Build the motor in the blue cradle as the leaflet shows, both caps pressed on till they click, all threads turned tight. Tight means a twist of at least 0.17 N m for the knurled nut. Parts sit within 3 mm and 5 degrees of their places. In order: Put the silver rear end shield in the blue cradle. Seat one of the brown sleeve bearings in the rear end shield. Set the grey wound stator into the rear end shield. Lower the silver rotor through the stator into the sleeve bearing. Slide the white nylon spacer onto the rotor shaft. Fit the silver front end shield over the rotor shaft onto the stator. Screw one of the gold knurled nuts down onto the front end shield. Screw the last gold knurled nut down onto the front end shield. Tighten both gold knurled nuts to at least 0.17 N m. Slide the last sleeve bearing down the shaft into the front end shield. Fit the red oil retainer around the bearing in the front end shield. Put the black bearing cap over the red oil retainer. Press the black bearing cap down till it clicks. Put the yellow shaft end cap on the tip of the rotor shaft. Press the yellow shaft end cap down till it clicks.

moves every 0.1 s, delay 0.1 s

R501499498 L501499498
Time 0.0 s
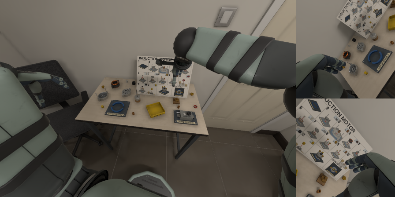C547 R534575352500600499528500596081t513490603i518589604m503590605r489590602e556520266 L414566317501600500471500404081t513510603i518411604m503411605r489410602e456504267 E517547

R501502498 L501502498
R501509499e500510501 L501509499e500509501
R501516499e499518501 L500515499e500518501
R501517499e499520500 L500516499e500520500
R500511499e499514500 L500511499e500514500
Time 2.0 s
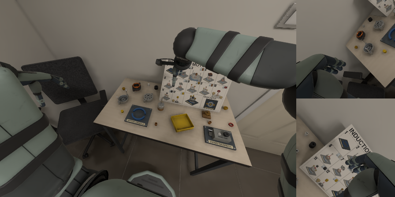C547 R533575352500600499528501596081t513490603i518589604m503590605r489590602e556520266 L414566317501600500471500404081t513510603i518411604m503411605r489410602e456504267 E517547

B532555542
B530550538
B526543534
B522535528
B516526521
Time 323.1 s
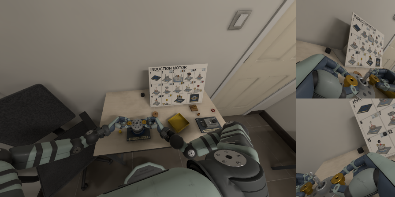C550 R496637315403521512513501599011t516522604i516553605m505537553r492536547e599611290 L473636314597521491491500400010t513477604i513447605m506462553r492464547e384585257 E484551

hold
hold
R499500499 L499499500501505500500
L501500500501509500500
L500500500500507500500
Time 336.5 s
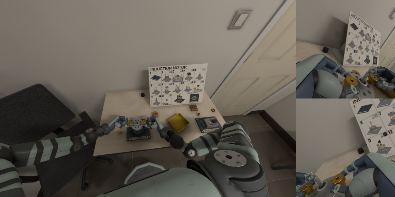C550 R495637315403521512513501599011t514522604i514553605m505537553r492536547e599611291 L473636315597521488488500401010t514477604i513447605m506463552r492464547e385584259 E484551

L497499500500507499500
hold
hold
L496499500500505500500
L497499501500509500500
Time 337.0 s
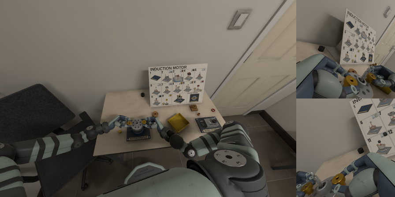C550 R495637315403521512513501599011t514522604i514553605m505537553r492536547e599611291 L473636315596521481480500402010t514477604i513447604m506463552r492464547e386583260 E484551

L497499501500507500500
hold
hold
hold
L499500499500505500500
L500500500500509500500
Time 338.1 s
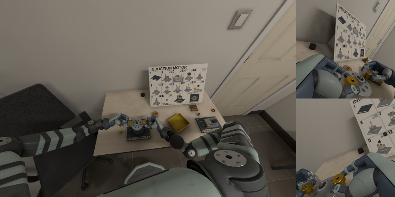C550 R496637315403521512513501599011t514522604i514553605m505537553r492536547e599611290 L473636315592521468467500406010t514478605i513448604m506463552r492464547e388583264 E484551

Rt500499500i500501500 Lt500501500i500499500r500501500
Lr500501500
Rt501500500
Rt501500500i500501500 Lt500500499i501500500
Rt501498500i500503500 Lt500502500i500498500
Rt500495500i500508500m500499503r500499502 Lt500507499i500493500m500501503r500501503
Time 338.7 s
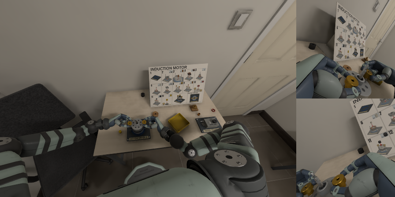C550 R496636315403521512513501599015t514519605i514556605m505537553r492536547e599611290 L474636315592521467466500406015t514481604i513444605m506463552r492465547e389583264 E484551

Rt499492500i499510500m500499506r500499504 Lt499509500i500487500m500501505r500501504
Rt499495500m500499507r500498505 Lt499506500i500491501r500501505
R501499498m500500505r500499505 Lt499502500i500496500m499500505r500501505
Rt499500500m500500504r500499504 Lm499500505r500500504
R501500499r500500503 Lt499499500r500500503
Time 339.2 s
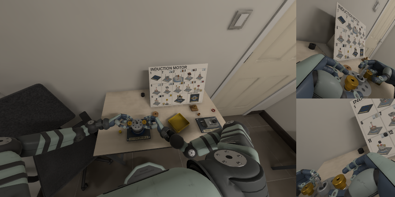C550 R496636315403521512513501599026t513513605i513566605m505536561r492534554e600611290 L474636314592521467466500406026t513488604i513434605m505464560r492466553e389583264 E484551

Lm500500503
Lr500500501
hold
Rt500504500i500496500 Lt500497500i500503500
Rt500505500i500495500 Lt500495500i500504500
Rt500505500i500495500 Li500504500
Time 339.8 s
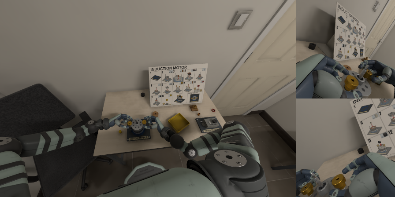C550 R496636315403521512513501599022t513515605i513563605m505536562r492534555e600610290 L474636315592521467466500406022t513485604i513436605m505464562r492466555e389583264 E484551

Rt500505500i500495500 Lt500496500i500504500
Rt500504500i500495500 Lt500496500i500504500
Rt500504500i500495500 Lt500496500
Rt500500499i500495500 Lt500496500i500504500
Rt500499500i500495500 Lt500496500
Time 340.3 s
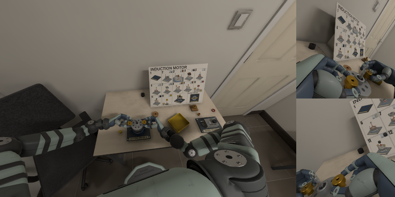C550 R496636315403521512513501599014t513520605i513556606m505536562r492534555e600611290 L474636315592521467466500406014t513480605i513441605m505464562r492466555e389583264 E484551

Ri500494500 L500499499t500501500i500503500
Rt501508499i501492498 Li500503500
Rt502523493i504479491m500500498r500500498 Li500503501
Rt504535485i507469482m500500497 Li500504500
Rt504537482i505466479r500500497 Li500503500
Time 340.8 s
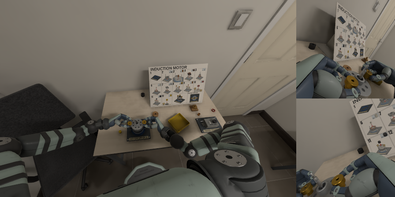C550 R496637315403521512513501599011t513521604i516552605m505536560r492534554e600611290 L474636314592521467466500406014t513481605i513445606m505464562r492466555e389583264 E484551

Rt504538482i504466479m500500497 Lt501485496i502513495m500500499r500500499
Rm500500497r500500498 Lt503471490i505526488m500500497r500500498
Rr500500498 Lt505463482i507535479
Rm500500497r500500498 Li507533481m500500497r500500498
Li507534480m500500497r500500498
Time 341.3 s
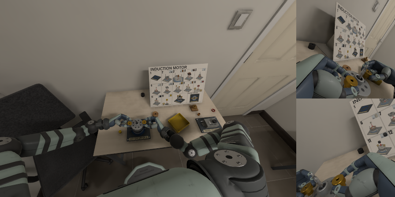C550 R496636315403521512513501599010t513521604i514552605m505536556r492534551e599611290 L474636314592521467466500406009t513477604i513447605m505464559r492466553e389583264 E484551

Rm500500498r500500498 Lt504465483r500500498
Lm500500497r500500498
Rm500501498r500501498
L499499500500503500500m500500497r500500498
R500501498 L499499501500510500500
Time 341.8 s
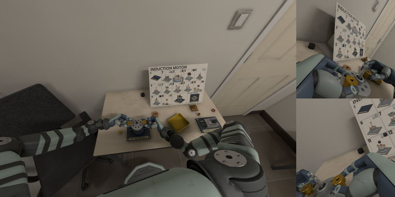C550 R496636315403521512513501599011t513521604i514552605m506537553r492535548e599611290 L474636314591521465465500406009t513477604i513447605m505463555r492466550e389583264 E484551

R500502498 L499499501500512500500m500500498r500500498
Rm500501500r500501499
hold
L498499500501501500500m500499499r500499499
hold
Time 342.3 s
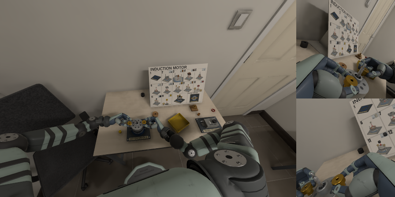C550 R496637315403521512513501599011t513521604i514552605m506538553r492536547e599611290 L474636314587521456455500411009t513477604i513447605m505463553r492466548e391583267 E484551

hold
L498499501500508500500
L498499502500514500500r500499499
L498499502500511500500
hold
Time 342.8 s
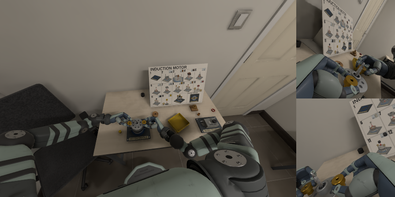C550 R495637315403521512513501599011t513521604i514551605m506538553r492536547e599611290 L474636314581521445444500417010t513477604i513447605m505463553r492464547e394584270 E484551

R500501499
hold
L497499500500501500500
L498499500500505500500
L499499500500509500500
hold
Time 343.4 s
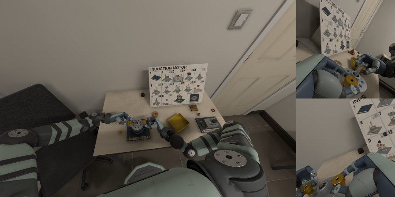C550 R496637315403521512513501599011t513521604i514551605m506538553r492536547e599611290 L474636315579521442441500419010t513478604i513447605m505463553r492464547e396585272 E484551

hold
hold
L499499500500506500500
L499499501500509500500
L499499500500507500500
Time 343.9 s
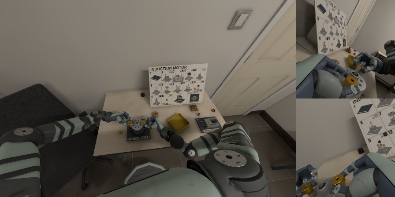C550 R496637315403521512513501599011t513521604i514551605m506538553r492536547e599611290 L474636315574521436434500424010t513478604i513447605m505463553r492464547e398586274 E484551

hold
L498499499
hold
L499499499500502500500
L499499499500506500500
L500499499500509499500
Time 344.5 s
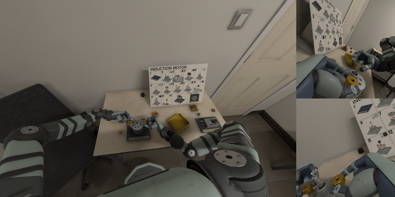C550 R496637315403521512513501599011t513521604i514551605m506538553r492536547e599611290 L474636315571521433431500428010t513478604i513447605m505463553r492464547e400587275 E484551

L500499499500507499500
hold
Rt505538481i507467481
hold
Rt503530488i504474487 Lt502471488i505526488
R500500499t501511498i502490497 Lt500490497i501510497
R500499499t500499500i501500500 Lt500501500i501500500
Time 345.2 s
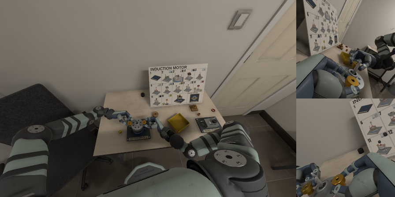C550 R496637315403521512513501599012t514521605i514552605m506538553r492536547e599611290 L474636315566521428426500432011t514478604i513447605m505463553r492464547e401588276 E484551

R500498499i499500500 Li500499500
Rt500500499i500501500
Rt500500499 Lt500501500i500500499
Rt500498500i500502500 Lt500503500i500498500
Rt500495500i499507499m500499503r500499502 Lt500506500i500494500m500501503r500501502
Rt500493500i499511499m500499506r500499504 Lt499508500i500489501m500501506r500501504
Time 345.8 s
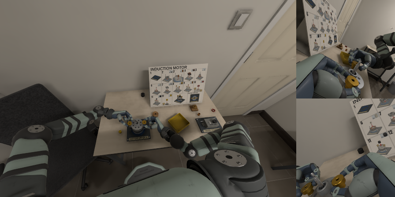C550 R496636315403521512513501599017t513517604i514555606m506538553r492536547e600610290 L474636315566521428426500433016t513481604i513443605m505463553r492464547e402588276 E484551

Rt500495500i499510500m500498506r500500505 Lt499505500i500491500m500501507r500500505
Rt500498500m500500505r500499505 Li500496500m500500505r500501505
R501499499i500502500m500500504r500499504 Lm500500504r500501504
R505497498t500501500r500499503 Lr500501503
R510494497
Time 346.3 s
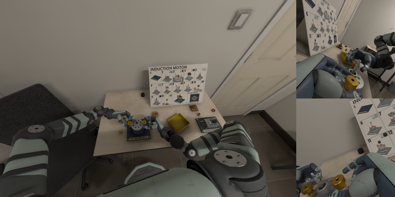C550 R496636315403521512513501599027t513512604i513566605m506537561r492534554e600610290 L474636315566521427426500433026t513487604i513434605m505464561r492466554e402588276 E484551

R514492497 Lr500500501
R514491497
R509494498
R503497498
hold
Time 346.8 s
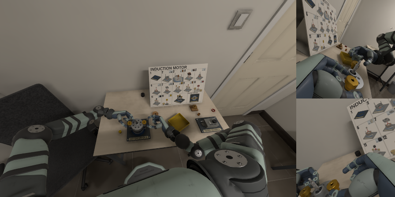C550 R502633314403521512513501599026t513513604i513566605m506537562r492534555e605605288 L474635315566521427426500433026t513487604i513434605m505464562r492466555e402588276 E484551

hold
hold
Rt500497501i500503501m500500504
Rt499490501i502511501m499504519
Rt500483500i504516500m498519535
Rt500481498i505517499m498546537
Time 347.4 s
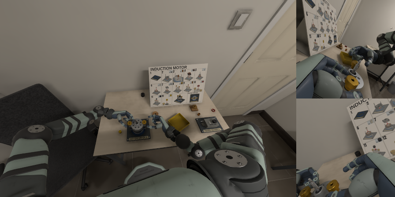C550 R502633314403521512513501599042t512504605i515576606m504540582r492534555e605605287 L474636315566521427426500433026t513487604i513434605m505464562r492466555e402588276 E484551

Rt500486498i505513498m499547523
Rm502534507
Rm502515500
hold
hold
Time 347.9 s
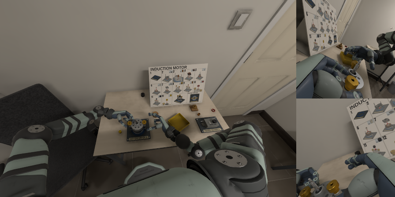C550 R502633314403521512513501599081t512490603i519589604m505589605r492534555e605605287 L474636315566521427426500433026t513487604i513434605m505464562r492466555e402588276 E484551

hold
R501491510500503497500t500501501i500494502m500499500 L494495505
R502483522500506493500t500504501i500491501m500495500 L488489511501500501500
R503486532499509489500t500508501i500488501m500492500 L483485511503499503500
R504495536498512486500t500511501i500489500m500490500e495492512 L483485506506499506500
R508499537497513486500t500510501i501490500m500489500e495491512 L484490501509498509500
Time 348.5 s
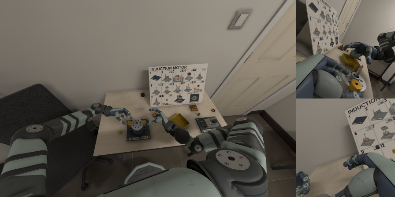C550 R503629324408532521522500598074t512494604i519578605m505583605r492534555e604601291 L469631319566525429426500432026t513487604i513434605m505464562r492466555e400584276 E484551

R512501537496513486500i500489500m500489500e497485512 L484494498512497511500
R518502534496513486500t500504499i500489500m500489500e502479508 L484497497513496512500
R523502530495513486500t500503498i500495500m500489500 L484498498512496512500
R523502521496511489500t500506499i500496500m500495500 L487499497510497511500
R521502512497508492500t500508500m500495500 L490499498508498508500
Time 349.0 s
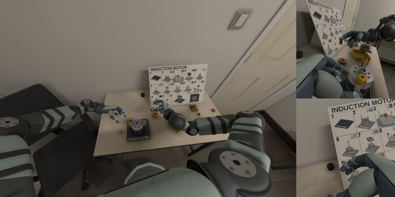C550 R512631343425555537544499590047t512506605i520564606m505566606r492534555e606591294 L461631319562551440431500428026t513487604i513434605m505464562r492466555e397565273 E484551

R518503507496506493500t500510500i500498500m500496500e504481501 L492499498507498507500
R518504505496506493500t500504499i500497499m500496499e500481504 L492500498506498507500
R519503503496507493500t500500499i500499500m500499500e496488509 L492499498506499507500
R519505500496506494500t500501500m500499500e490491512 L493499498505499506500
R520504500496506494500t500504500i500499500m500499500e486492517 L494499498505498506500
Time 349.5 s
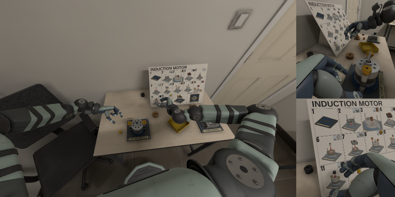C550 R522632347437566541554499584036t512513604i520561605m505562605r492534555e606583297 L456631319556566449433500426026t513487604i513434605m505464562r492466555e398556271 E484551

R520504501496506493500t501515498i499493499m500493498r500500499e482493520 L493500498505498506500
R521503500495507493500t500501500i500501500m501500500r500500501e479491522 L492499498506498507500e499487495
R521504498495507493500t500499500e477483522 L492500497507498507500
R521504497495507493500t500495501r500500501e476468521 L492499497507498507500
R525504496494509492500e472453519 L490499498507498509500
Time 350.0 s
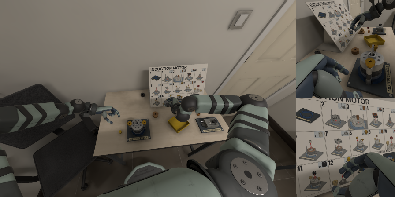C550 R533634347449575543563498578030t513518604i520561605m506561605r492534556e596574306 L452632318549577459436500423026t513487604i513434605m505464562r492466555e397549268 E484551

R534504496492511490500e473448513 L488499498509498511500
R540504495490513489500e481457505 L487500497510497513500
R542504494489514489500e490469499 L487500496511496514500
R540504494489513490500e493477497 L487500497511496515500
R539505494489513490500e494480497 L486500497510497515500
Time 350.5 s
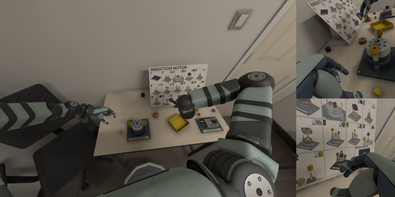C550 R552637345472588538577497564032t513517604i520562605m506561605r492534556e589554308 L445632318533591476440501420026t513487604i513434605m505464562r492466555e401537263 E484551

R539505495488513491500e497482495 L486500498510497514500
R539505495488513491500e497483495 L486501498510496514500
R539505495488512492500e495484496 L486501497509496515500
R540505495487513492500e493485498 L486501497509497515500
R540506495487513493500e492487499 L489500497508498512500
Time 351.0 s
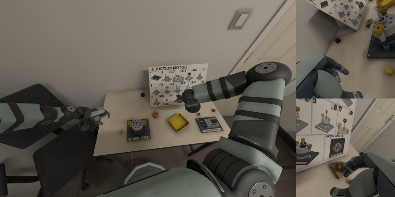C550 R574640343494598521589496545032t513517604i520562605m506561605r492534556e587545306 L437633318508600495446500416026t513487604i513434605m505464562r492466555e405529260 E484551

R539507495487512494500e489490501 L494500498504498506500
R535510496489511495500e486494505 L498500499501499502500
R527515497492508496500e489504509
R517516498495504498500e495510508
R509510498
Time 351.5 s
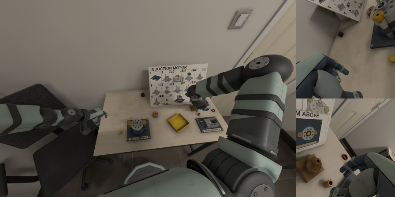C550 R592646340505600502596495529032t513517604i520562605m506561605r492534556e583544308 L434634318500600500447500415026t513487604i513434605m505464562r492466555e406528260 E484551

hold
hold
hold
hold
hold
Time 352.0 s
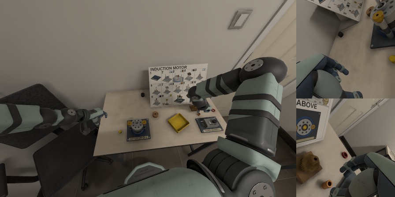C550 R593648340505600501596495528032t513517604i520562605m506561605r492534556e583545308 L434633318500600500447500415026t513487604i513434605m505464562r492466555e406528260 E484551

R499499500
hold
R499499499
L499500499
hold
R500500499
R501508498
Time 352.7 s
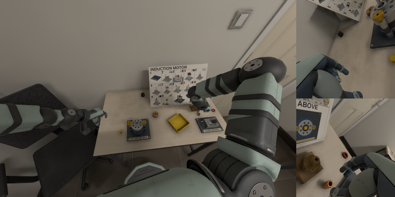C550 R593648340505600501596495528032t513517604i520562605m506561605r492534556e583545308 L434634318500600500447500415026t513487604i513434605m505464562r492466555e406528260 E484551

R502518498
R501522498
R501519499
R500511499
hold
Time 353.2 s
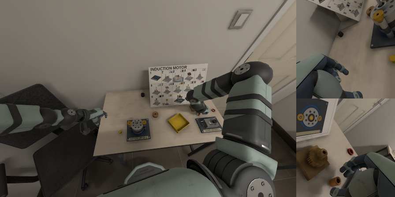C550 R593657340505600501596495528032t513517604i520562605m506561605r492534556e581551311 L434634318500600500447500415026t513487604i513434605m505464562r492466555e406528260 E484551

hold
hold
hold
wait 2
R501499499
hold
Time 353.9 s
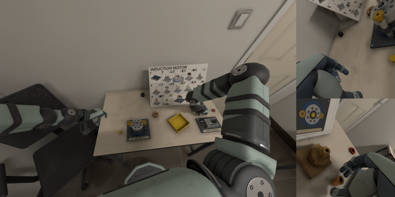C550 R593657340505600501596495528032t513517604i520562605m506561605r492534556e581551311 L434634318500600500447500415026t513487604i513434605m505464562r492466555e406528260 E484551

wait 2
Rt500503500i500497500m499497500
Rt500505500i500495500m499495500
Rt500505500i500495500m500495500
Rt500504500i500495500m500495500
Rt500504500i500495500m500495500
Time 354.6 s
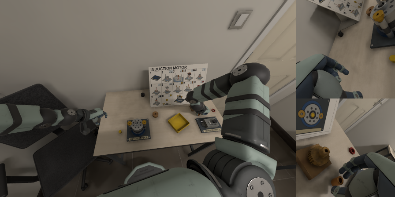C550 R594657340505600501596495528023t513521604i520557605m505557605r492534556e581551311 L434634318500600500447500415026t513487604i513434605m505464562r492466555e406528260 E484551

Rt500504500i500495500m500495500
Rt500504500i500495500m500495500
Rt500504500i500495500m500495500
Rt500504500i500494500m500495500
Rt500499500i500499500m500495500
